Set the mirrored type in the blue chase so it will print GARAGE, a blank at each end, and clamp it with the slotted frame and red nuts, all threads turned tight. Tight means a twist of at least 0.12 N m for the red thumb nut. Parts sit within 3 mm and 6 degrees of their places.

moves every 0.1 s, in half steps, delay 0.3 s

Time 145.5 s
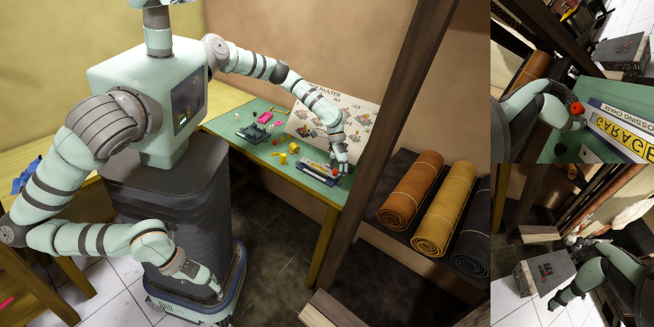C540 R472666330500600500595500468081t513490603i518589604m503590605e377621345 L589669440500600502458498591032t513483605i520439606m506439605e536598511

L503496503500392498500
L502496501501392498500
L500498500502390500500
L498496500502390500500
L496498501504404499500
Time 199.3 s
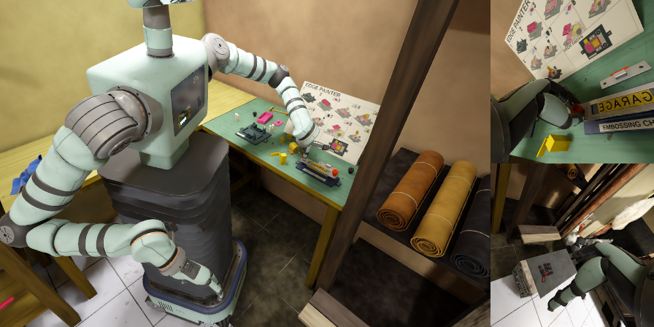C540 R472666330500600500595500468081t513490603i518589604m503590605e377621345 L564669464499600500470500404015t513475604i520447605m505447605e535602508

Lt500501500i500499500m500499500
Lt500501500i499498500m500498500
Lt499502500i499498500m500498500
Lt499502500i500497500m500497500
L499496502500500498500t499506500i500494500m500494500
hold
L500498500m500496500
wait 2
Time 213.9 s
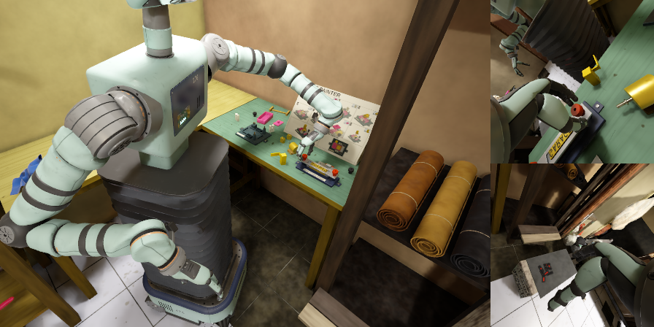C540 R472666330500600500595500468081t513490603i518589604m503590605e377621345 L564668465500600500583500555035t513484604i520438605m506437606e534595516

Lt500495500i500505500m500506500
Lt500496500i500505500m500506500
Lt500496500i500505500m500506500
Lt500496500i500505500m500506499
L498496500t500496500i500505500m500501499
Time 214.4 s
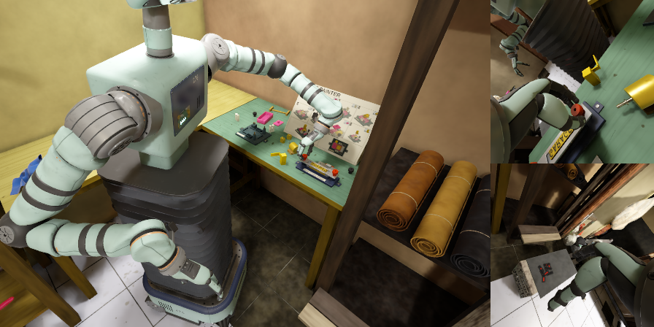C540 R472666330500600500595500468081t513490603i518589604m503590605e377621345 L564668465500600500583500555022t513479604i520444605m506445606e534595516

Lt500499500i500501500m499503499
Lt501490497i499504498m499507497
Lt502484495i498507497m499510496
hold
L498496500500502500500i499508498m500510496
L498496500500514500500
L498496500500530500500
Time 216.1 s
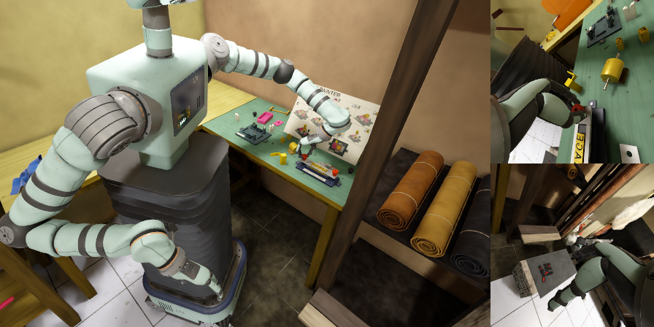C540 R472666330500600500595500468081t513490603i518589604m503590605e377621345 L564668464500600499598500481012t520473604i520448605m504451605e540596504

L499498504502528500500
Lt487480492i498513495
hold
Lt486480492i499513495m501506497
Lt488483493i499511496m501505497
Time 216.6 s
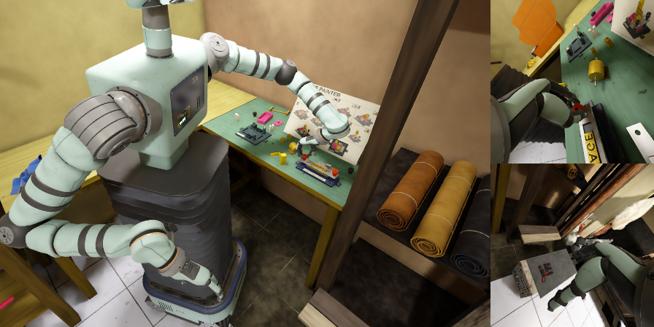C540 R472666330500600500595500468081t513490603i518589604m503590605e377621345 L564668464500600500588501453011t521473604i520447606m504452605e541596501

Lt494493498i500505499m500502499
Lt500501500i499500500m499500500
Lt500501500i500499500m500499500
Lt499502500i500498500m500498500
Lt498502500i500498500m500497500
Lt498505500i500496500m500494500
Lt495510500i500492499m501484500
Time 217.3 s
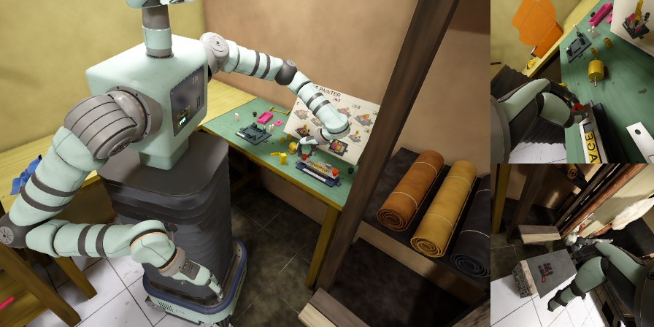C540 R472666330500600500595500468081t513490603i518589604m503590605e377621345 L564668464500600500588500452014t522475604i519445606m503452605e541596501

Lt494507500i500494499m502483500
Lt494504501i501496500m502488500
Lm501498500
Lt497501500
Lt498500500m500503501
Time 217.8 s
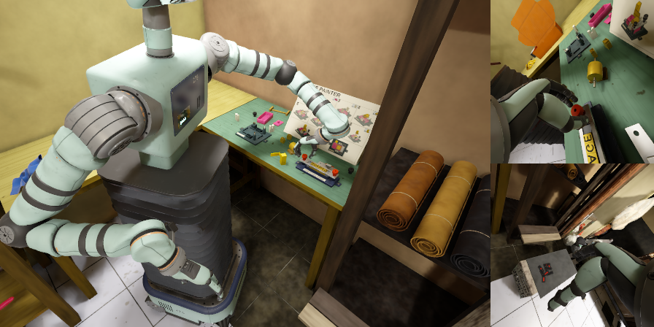C540 R472666330500600500595500468081t513490603i518589604m503590605e377621345 L564668465500600500588500452035t516484604i519438605m505435605e541595501

hold
Lm500501500
L498496500498498500500
L498496500500464498500
L498498500500420498500
L498498500500398500500
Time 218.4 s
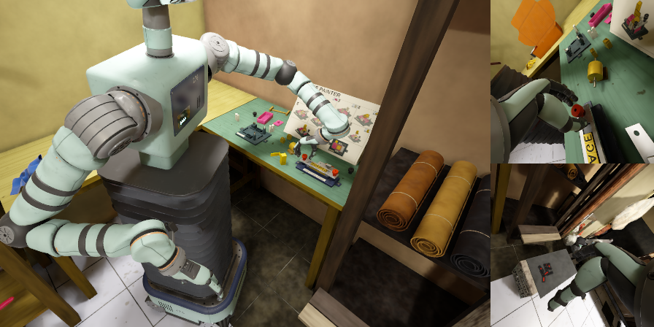C540 R472666330500600500595500468081t513490603i518589604m503590605e377621345 L564668465500600500588500452035t513484605i520437606m505437605e541595501

L499498502500392500500
L500496502498392500500
L500496502498396500500
L499496502500430500500
L498496500498472499500
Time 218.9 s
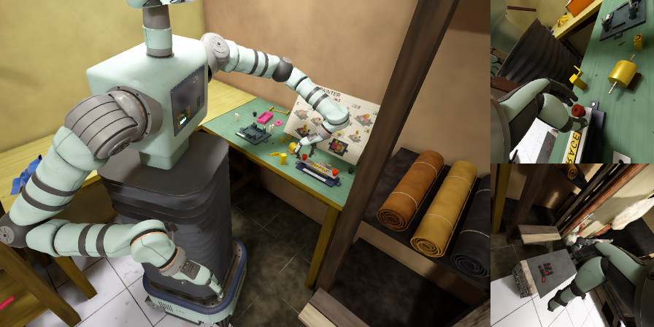C540 R472666330500600500595500468081t513490603i518589604m503590605e377621345 L564668465500600501598499522034t513484605i520437606m505437605e538595510

hold
L498498499500500500500
L498498500
Lt500498500i500503500m500501500
Lt500495500i500506500m500504500
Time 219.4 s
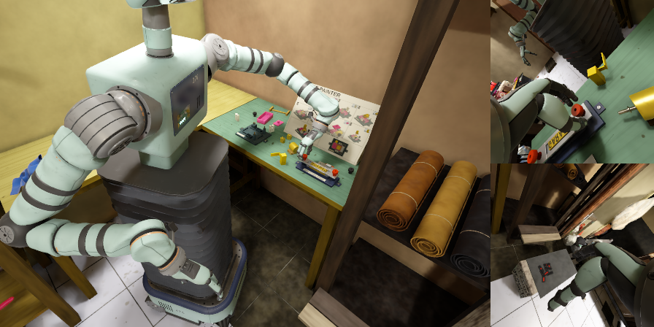C540 R472666330500600500595500468081t513490603i518589604m503590605e377621345 L564668465500600500574500568034t513484605i520437606m505437605e532595519

Lt500495500i500506500
Lt500495500i500506500m500504500
Lt500495500i500506500m500504500
Lt500496500i500506500m500504500
Lt500496500i500507500m500504500
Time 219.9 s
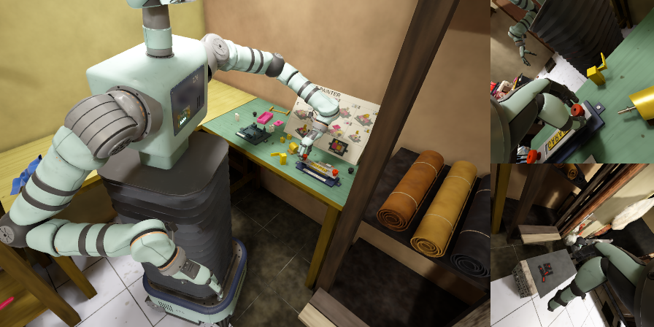C540 R472666330500600500595500468081t513490603i518589604m503590605e377621345 L564668465500600500574500568027t513480605i520442606m505440605e532595519

Lt499500500i500501499m500504500
Lt500501500m500504500
Lt500496499i499505499m500501500
Lt501485496i498511498m500504498
Lt502479493i498514496m500508496
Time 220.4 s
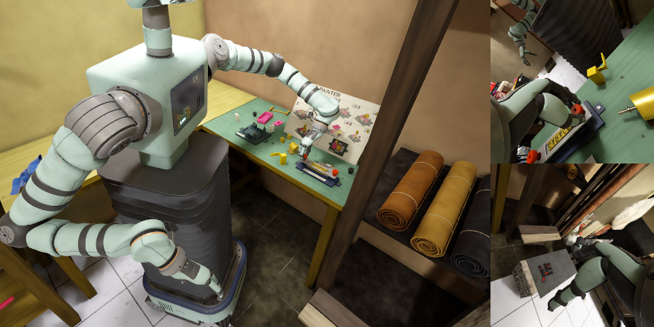C540 R472666330500600500595500468081t513490603i518589604m503590605e377621345 L564668465500600500574500567018t513477605i521447606m505445605e532595519

Lt502479493i497514495m500509496
L500496498500516500500e511498487
L498496499500534500500
L500496498500542500500t501478491i497514495m500509496
L500496500500546500500t500475490i497515494m499510496
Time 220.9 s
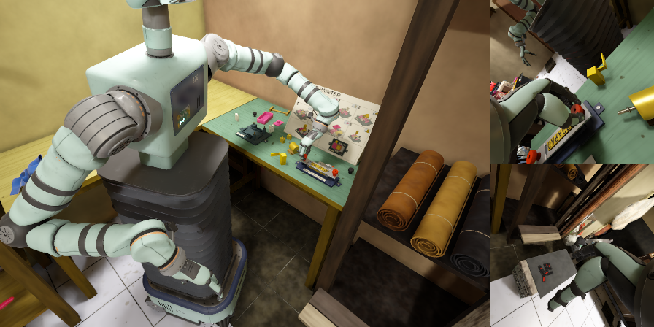C540 R472666330500600500595500468081t513490603i518589604m503590605e377621345 L564668465500600500574500567014t513474604i521449606m505447605e532595519

L498496500500546500500t499474489i497516494
L498496500500546500500i498517493
L498496500500548498500t496475489i498517493
L498496500500548498500t494476489m501508496
L498496500502546500500
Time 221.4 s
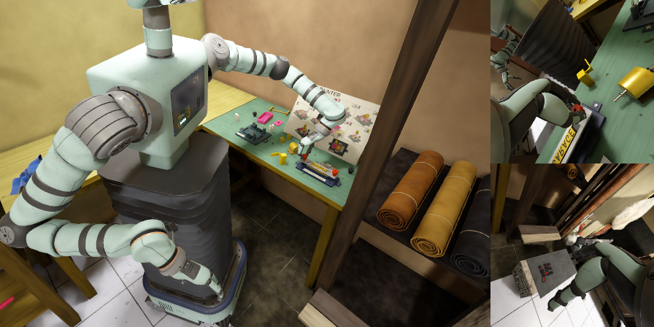C540 R472666330500600500595500468081t513490603i518589604m503590605e377621345 L564668465500600500594500535013t518474604i519449606m504449604e536595512

L498496500502544500500t493476490
L498496500500530500500
Lt490477490
hold
Lt488477490
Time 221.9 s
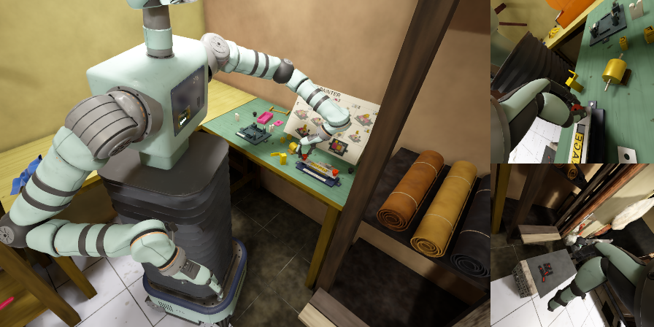C540 R472666330500600500595500468081t513490603i518589604m503590605e377621345 L564668465500600500599500489011t520473604i519449606m504449604e540596505

Lt489480492i499514495m500506498
Lt495492497i500506498m500503499
Lt500501500i499500500m500499500
Li499499500
Lt499502500i499498500m500498500
Lt498502500i500498500m500497500
Lt498504500i499495499m500495500
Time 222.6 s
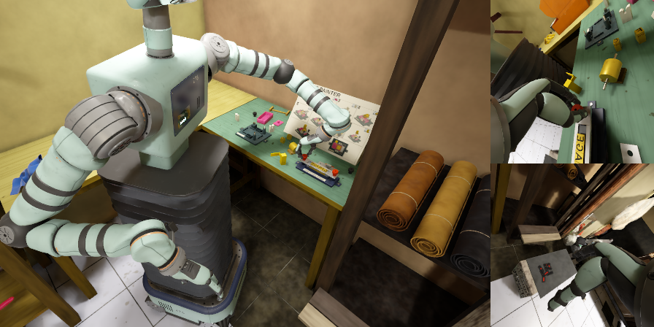C540 R472666330500600500595500468081t513490603i518589604m503590605e377621345 L564668465500600500599500487013t522474604i520448606m504449604e540596505

Lt494511500i500490499m501488500
Lt494509500i500492499m501491500
Lt494506501i501495500m501495501
hold
Lt498500500
hold
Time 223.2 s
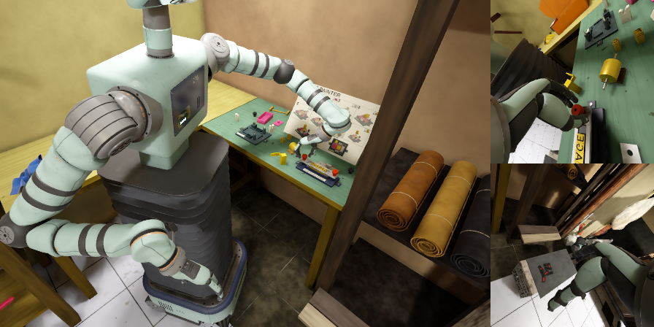C540 R472666330500600500595500468081t513490603i518589604m503590605e377621345 L564668465500600500599500487034t516484604i519438605m505437604e540596505

hold
Lt499500500
Lt499502500i500499500m500498500
L498490500t499505500i500495500m500494500
L498482500t500505500
L498472500
L498460500
L489458507500488500500
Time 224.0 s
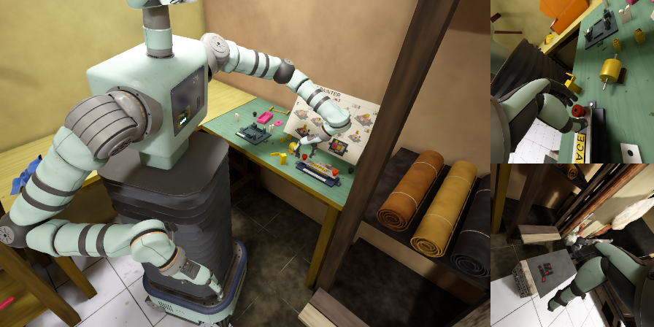C540 R472666330500600500595500468081t513490603i518589604m503590605e377621345 L564668465500600500599500487038t513486604i520436606m505435605e540595505

L475462517500470500500
L463460524500464500500e478464559
L456454530500462500500e471456565
L452450531499460502500
L450450531499462502500
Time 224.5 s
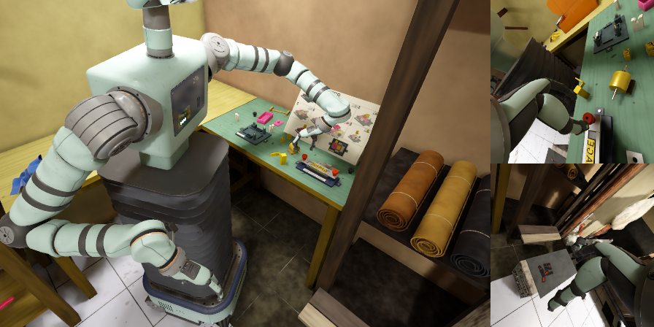C540 R472666330500600500595500468081t513490603i518589604m503590605e377621345 L560657467501600500600499501045t513489604i520432606m505432605e537587515

L456454530500462502500
L463458524500462502500
L470468518499462502500
L479478514498462500500
L487488507500476500500
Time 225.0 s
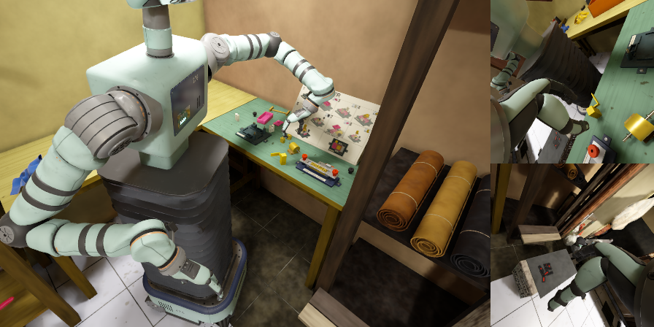C540 R472666330500600500595500468081t513490603i518589604m503590605e377621345 L549646474501600500594499534045t513489604i520432606m505432605e528576530

L494494501500492500500
hold
hold
hold
hold
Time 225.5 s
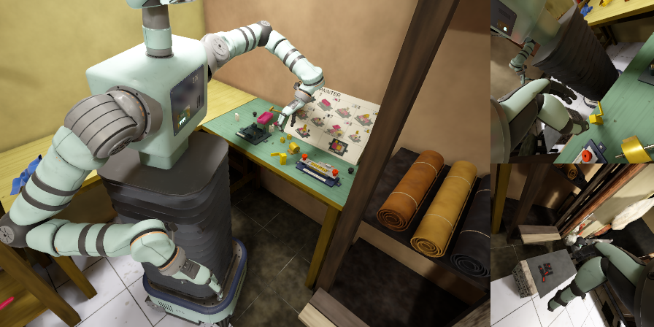C540 R472666330500600500595500468081t513490603i518589604m503590605e377621345 L544641477501600500582499557045t513489604i520432606m505432605e520569537

L498496500
hold
hold
hold
hold
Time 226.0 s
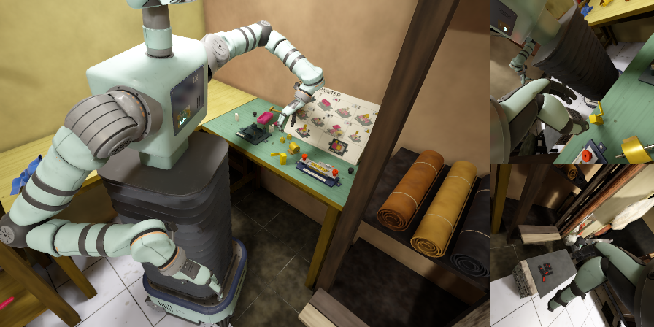C540 R472666330500600500595500468081t513490603i518589604m503590605e377621345 L544641477500600500583500557045t513489604i520432606m505432605e520569537

hold
hold
hold
hold
hold
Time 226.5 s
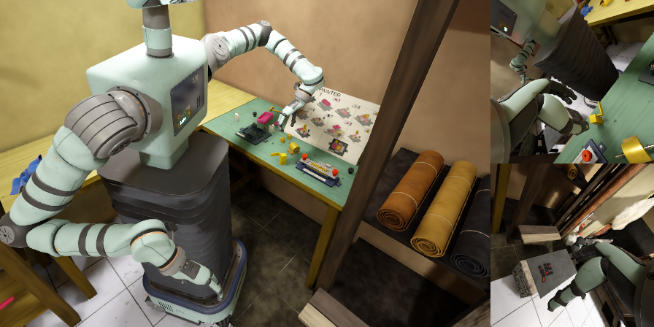C540 R472666330500600500595500468081t513490603i518589604m503590605e377621345 L544641477500600500583500556045t513489604i520432606m505432605e520569537

done
